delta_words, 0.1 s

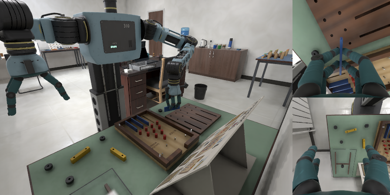R -316 177 383, 0 100 0, 74 0 67, 112, tips 19 -66 131, 19 66 131, -19 66 131, -19 -66 131. L 143 389 734, 1 100 0, 35 -1 -94, 0, tips 18 8 131, 19 -9 131, -19 -10 131, -19 7 131. Base. Camera 1256, -1 41 91, 100 2 0

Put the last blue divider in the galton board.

R right 0 tipaway 0i500500500r500500500 L left 73 up 1 near 13 cw 31 close 1t500487494i500520489m500518490r500481489 B500500500
